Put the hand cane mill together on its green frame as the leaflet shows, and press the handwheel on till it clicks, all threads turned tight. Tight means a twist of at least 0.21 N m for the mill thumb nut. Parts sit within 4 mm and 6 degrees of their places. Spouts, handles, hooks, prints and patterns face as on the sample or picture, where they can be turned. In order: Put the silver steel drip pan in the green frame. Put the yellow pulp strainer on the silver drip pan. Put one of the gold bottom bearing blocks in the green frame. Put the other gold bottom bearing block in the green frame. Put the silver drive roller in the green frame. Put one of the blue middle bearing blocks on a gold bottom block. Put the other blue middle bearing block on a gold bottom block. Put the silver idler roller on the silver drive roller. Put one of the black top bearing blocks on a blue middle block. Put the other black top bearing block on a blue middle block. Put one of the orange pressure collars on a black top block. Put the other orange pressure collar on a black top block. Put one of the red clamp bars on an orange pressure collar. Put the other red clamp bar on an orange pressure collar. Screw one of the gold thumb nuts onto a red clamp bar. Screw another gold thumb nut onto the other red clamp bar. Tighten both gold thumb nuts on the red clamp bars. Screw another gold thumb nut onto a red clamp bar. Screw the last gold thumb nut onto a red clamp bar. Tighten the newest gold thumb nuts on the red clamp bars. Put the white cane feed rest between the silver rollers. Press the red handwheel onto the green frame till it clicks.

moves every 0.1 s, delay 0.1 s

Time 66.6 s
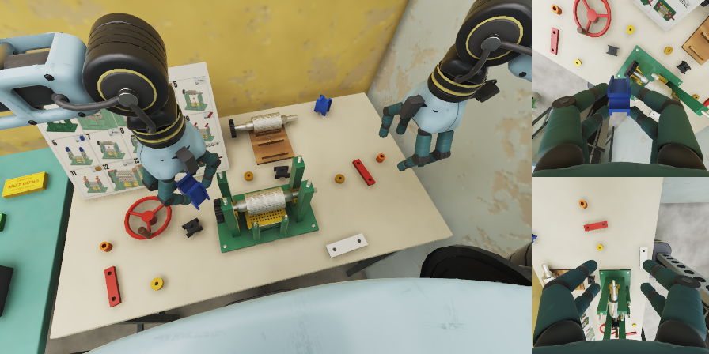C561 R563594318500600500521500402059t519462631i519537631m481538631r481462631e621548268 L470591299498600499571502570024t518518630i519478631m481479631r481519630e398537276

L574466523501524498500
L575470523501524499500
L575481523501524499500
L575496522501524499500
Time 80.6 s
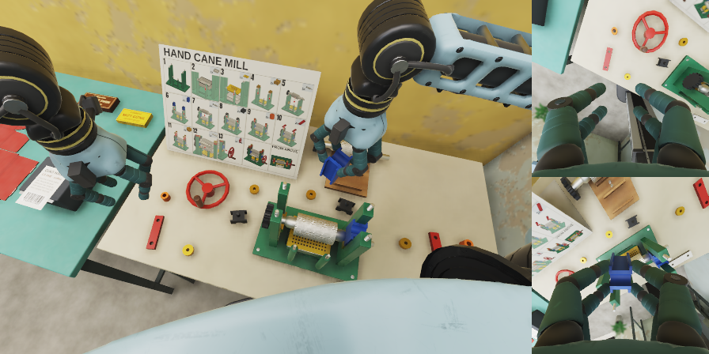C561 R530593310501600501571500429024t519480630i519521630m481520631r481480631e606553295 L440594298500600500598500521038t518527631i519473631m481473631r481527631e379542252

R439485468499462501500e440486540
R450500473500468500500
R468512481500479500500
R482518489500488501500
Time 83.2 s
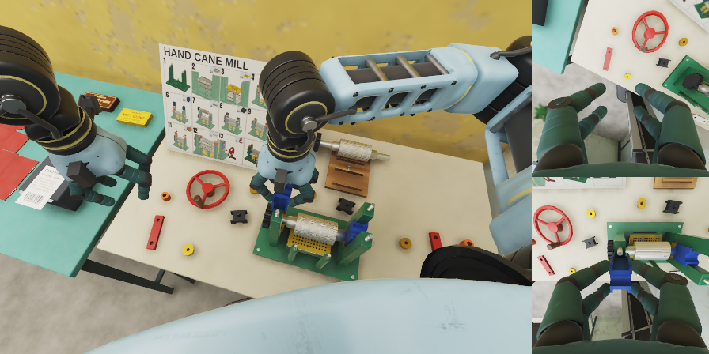C561 R508604300500600500596500472024t519480630i519521630m481520631r481480630e583556311 L441594297500600500598500521038t518527631i519473631m481473631r481527631e379542252

R501543499
R501541499
R501536499t500514495
R501527499
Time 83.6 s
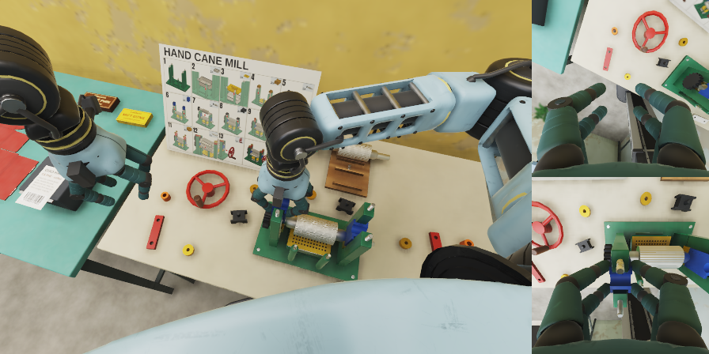C561 R507618300501600499596499472024t519480630i519521630m481520631r481480630e583562310 L441594297500600500598500521038t518527631i519473631m481473631r481527631e379542252

R501518499
hold
hold
hold
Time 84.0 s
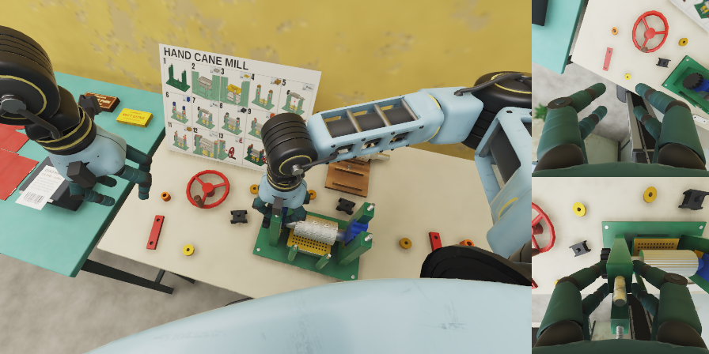C561 R508625300500600500596500472024t519480630i519521630m481520631r481480630e583566309 L441594297500600500598500521038t518527631i519473631m481473631r481527631e379542252

hold
Rt500507498i500488496m500488496r500512496
Rt500499500i500501500m500500501r500499500
R500499499t500498500i500502500m500502500r500498500
R500497499t500496500i500504500m500504500r500496500
R500492499t500496500i500504500m500504499r500496500
R501484499r500497500
R501469499t500498500m500502500r500498500
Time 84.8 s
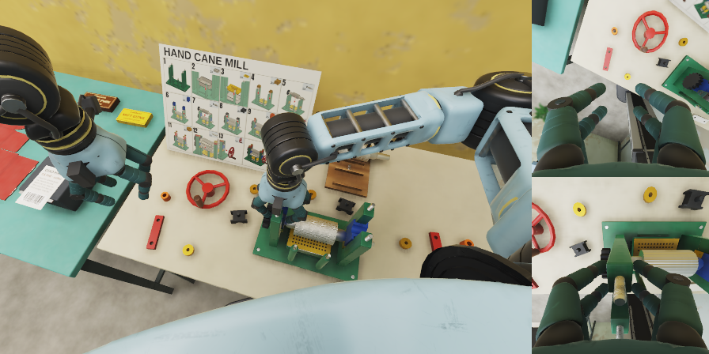C561 R507624300500600500596500472032t519476631i519525631m481524631r481476631e583565309 L441594297500600500598500521038t518527631i519473631m481473631r481527631e379542252

R501454499t500494500i500506500m500506500r500494500e500476505
R502441501500501500500t500486500i500514500m500514500r500486500e500471505
R505437504500504500500
R514447514500512500500t500491500m500510500r500490500
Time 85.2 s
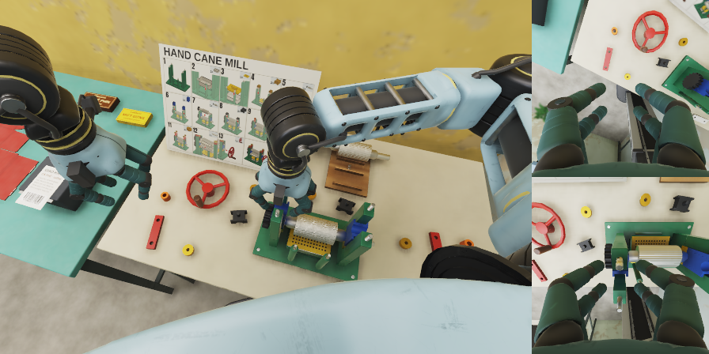C561 R508611300500600500596500472046t519469631i519531631m481530631r481470631e583559311 L441594297500600500598500521038t518527631i519473631m481473631r481527631e379542252

R525465526500520500500i500504500
R537488539499530499500
R545508549500536499500
R549522553500540499500
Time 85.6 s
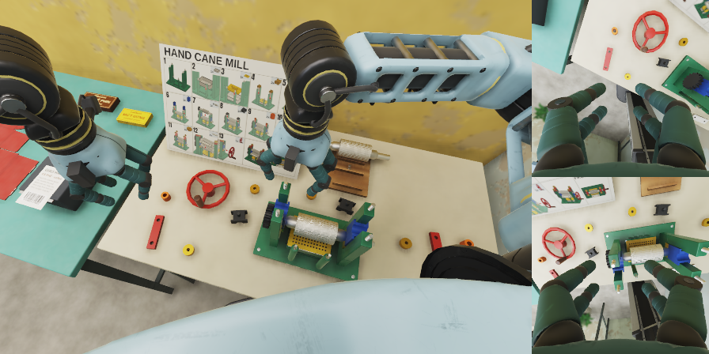C561 R513598305500600500591500459063t519460631i519539631m481539631r481461631e590553308 L441594297500600500598500521038t518527631i519473631m481473631r481527631e379542252

R550529554501541500500
R551532554501541500500
R551533554501541499500
R551533555501542499500
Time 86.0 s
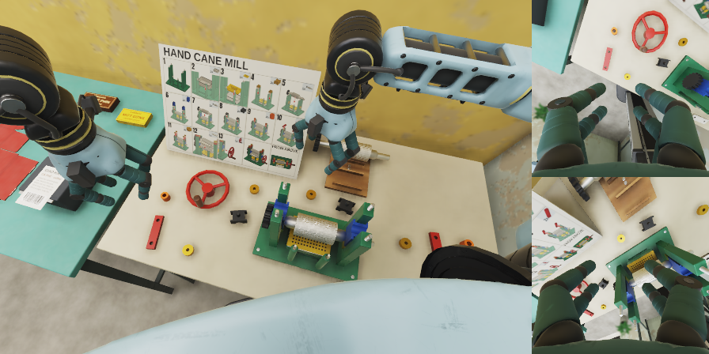C561 R530606325499600499560500420063t519460631i519539631m481540631r481460631e602555299 L440594297500600500598500521038t518527631i519473631m481473631r481527631e379542252

R550533555501542499500
R550534554501542499500
R550534553502541499500e499506500
R547538550502538499500e495507504
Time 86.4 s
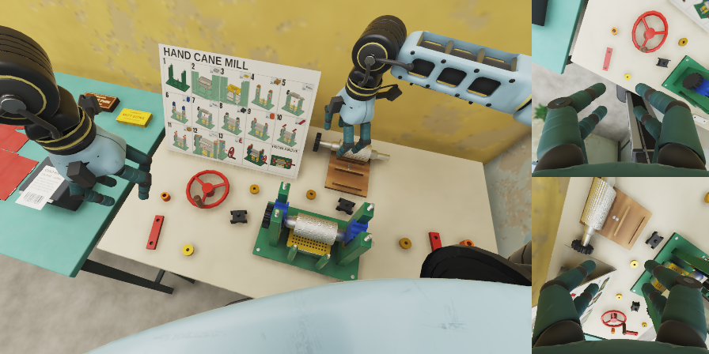C561 R546617343499600499517499401063t519460631i519539631m481540631r481460631e606557295 L440594297500600500598500521038t518527631i519473631m481473631r481527631e379542252

R542541544502533499500
R530543532501525499500
R519540520501516499500
R509532509
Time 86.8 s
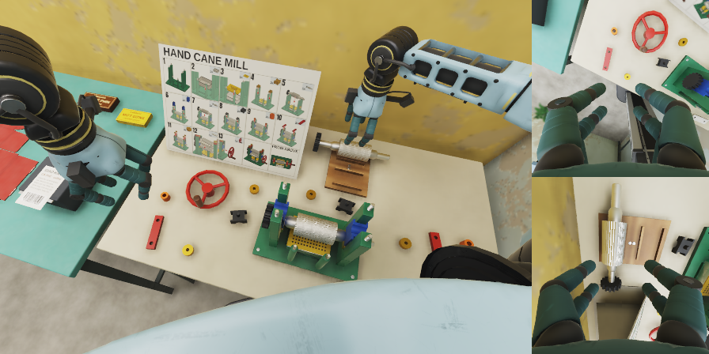C561 R560630358500600499478499402063t519460631i519539631m481540631r481460631e604560296 L440594297500600500598500521038t518527631i519473631m481473631r481527631e379542252

R504523503
R501513500502501500500
hold
hold
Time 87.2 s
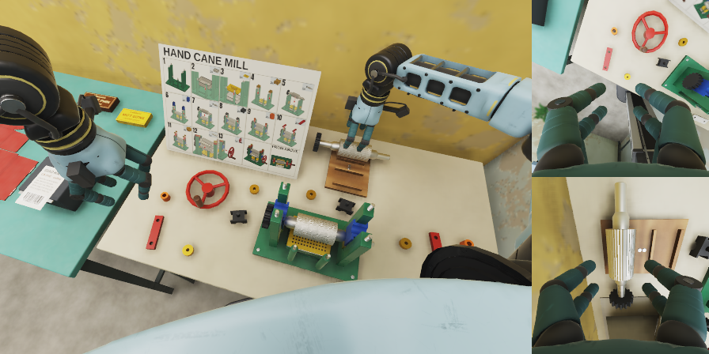C561 R563639360500600500471500404063t519460631i519540631m481540631r481460631e602563297 L441594297500600500598500521038t518527631i519473631m481473631r481527631e379542252

hold
R500500499500500500500
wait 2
R499504499
R499511498
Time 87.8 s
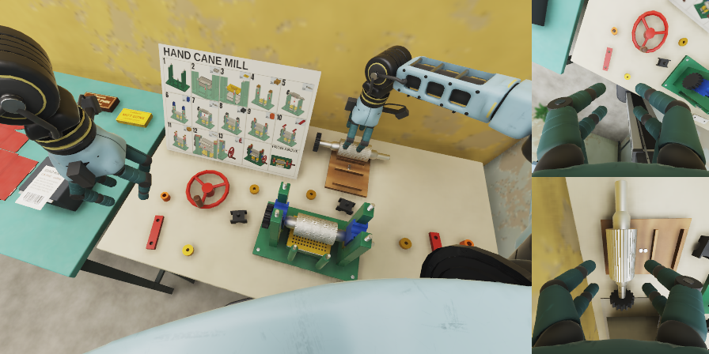C561 R563639360500600500471500404063t519460631i519540631m481540631r481460631e602563297 L441594297500600500598500521038t518527631i519473631m481473631r481527631e379542252

R498521498500499500500
R498528498
R498529499
R499527499t500506500i500494500m500494500r500506500
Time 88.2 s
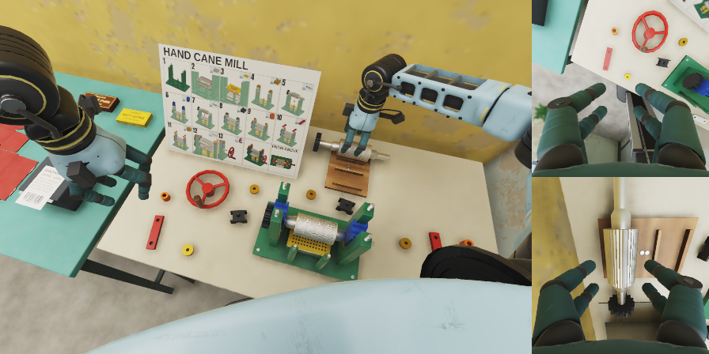C561 R562645360500600500472500404063t519460631i519540631m481540631r481460631e600565298 L441594297500600500598500521038t518527631i519473631m481473631r481527631e379542252

R499520499t500512500i500488500m500488500r500512500
R500514498t500503500i500495500m500495500r500505500
R500507499t500512498i500480496m500480496r500520496
Rt500522494i500466489m500466489r500533489
